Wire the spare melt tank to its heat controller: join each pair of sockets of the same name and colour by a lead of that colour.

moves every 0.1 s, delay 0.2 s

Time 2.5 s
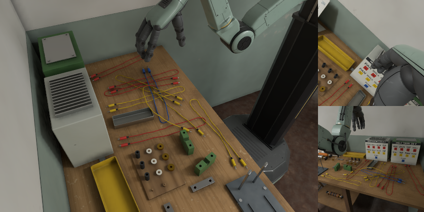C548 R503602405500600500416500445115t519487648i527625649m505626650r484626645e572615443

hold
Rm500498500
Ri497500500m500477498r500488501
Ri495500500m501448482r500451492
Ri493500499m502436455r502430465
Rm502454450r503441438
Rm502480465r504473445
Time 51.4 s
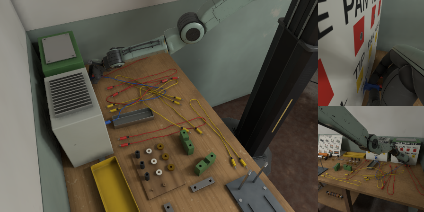C548 R410695473452586483467500594000t515542627i524567631m508554576r486551567e530617463

R499500499
R500500500
R501500500
hold
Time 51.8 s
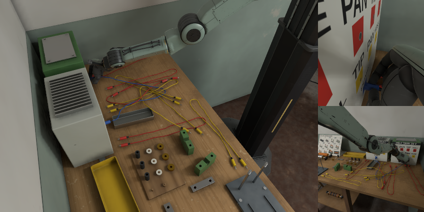C548 R410695473452586483466500594000t516542627i524567631m508554576r486551567e531618463

hold
R502499500t507518491i504482488
R503496501t502506498i501493497
R507489504t499500500i500500499
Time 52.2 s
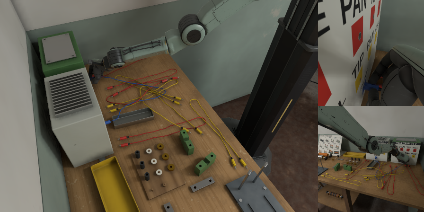C548 R410695473453586483466500594000t516542627i524567631m508554576r486551567e531619463

R513483506i500499500
R522484507t499500499i500500499
R529491507t502498500i500504500m500499503r500499503
R531497507t504494500i499508499m500499507r500497507
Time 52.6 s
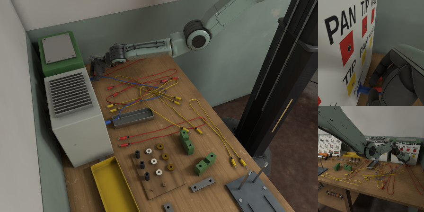C548 R414690475453586483466500594000t516541628i524567632m508554576r486551567e537625465

R537501501500502500500t504493501i499508499m500500507r501497508
R545503493500505500500t503496501m500500507r500498508
R544504485501507500500t503499501m500499506r500500506
R538504480500508500500t502501500m500499505
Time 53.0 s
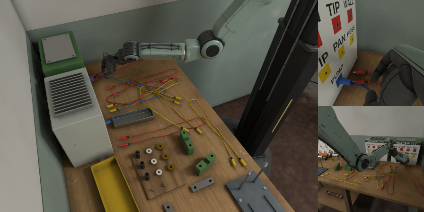C548 R429689476452586484468500595010t520535628i524575631m508554583r487548574e553638466

R526504482500506500500t501501500m500500503
R516504487500504499500m500500502
R508503493500503499500
hold
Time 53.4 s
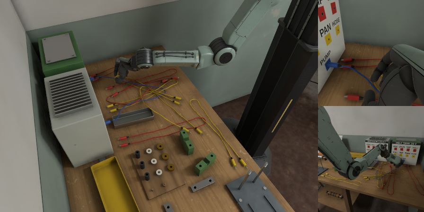C548 R444690469450586489477500597010t522536629i523577631m508553588r486548579e567645463

hold
hold
R491502498500499497500
R482505495501498494500
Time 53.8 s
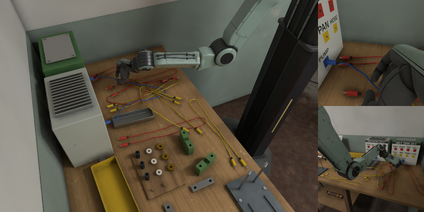C548 R445690468451586490479500598009t522536629i523577631m508552589r486549579e568645462

R477511494502498493500
R476518494502499493500
R484519496501499496500
R495518499
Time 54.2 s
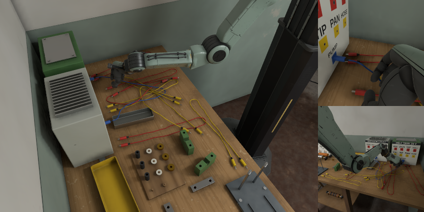C548 R438694466458590490477500597009t522536629i523577631m508552589r486549579e558640461

R501515501
R501510500
R501508500
R500508500
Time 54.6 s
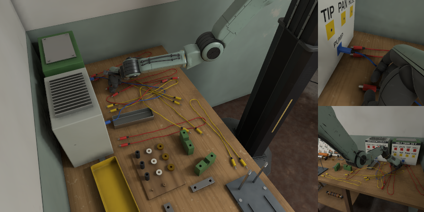C548 R435702466460591491476500597009t522536629i523577631m508552589r486549579e552636459

R500505500
R501503500r500500501
hold
hold
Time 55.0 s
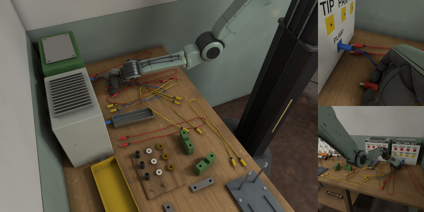C548 R435704465460591490476500597009t522537628i523577630m508552589r486549579e551635459

hold
Rt499502501i500497500
Rt500504500i501495500
hold
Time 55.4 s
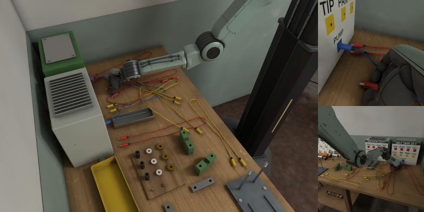C548 R435704465460591490476500597009t523537628i523576630m508552589r486549580e551635459

Rt500503500i501495500
Ri500495500
Rt499501501
Rt499498500i500499500
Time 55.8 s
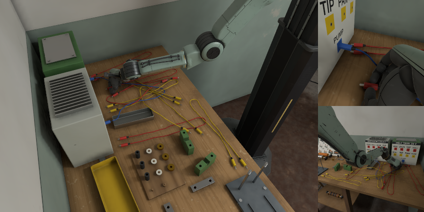C548 R435704465460591490476500597002t523540628i525571630m508552589r486549580e551635459

R500503500500500499500t500502499i501497498m500500499r500500498
Rt500506498i501493497m500500496r500500496
R501502500t500509497i501491496
Rm500500496r500500496
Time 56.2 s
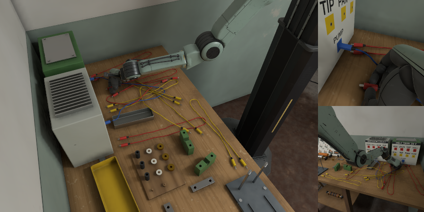C548 R435704465461591490476500597001t523540628i525568630m508552589r486549579e551635459

Rm500500496r500500497
Rm500500496r500500497
Rt500509497m500500496r500501497
Rm500500496r500501497
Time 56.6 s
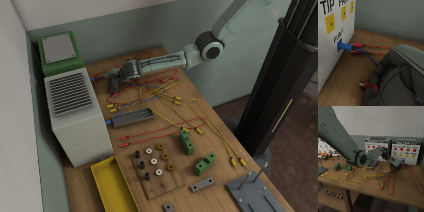C548 R435704465461591490476500597000t523541628i525567630m508553583r486549574e551635459

R500499501t500512495i502489495m500500496r500501497
R500491501t501514493i503487493r500501497
R501479501t501513494i503487494m500501497r500501497
R502466500500499500500t500509496i500491496r500501497
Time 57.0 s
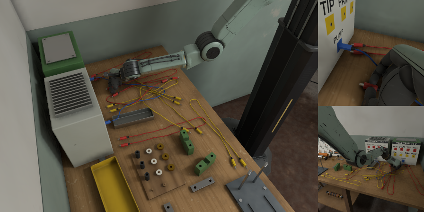C548 R435703466461592490476500597000t523542628i525567630m508553578r486550571e551635459

R503460500500498499500t501508496i495494497m500501498r500501498
R502457500500498499500t502509496i497493496
R501456500500497499500t502511495i500490495
R501456500t502512494i502489493
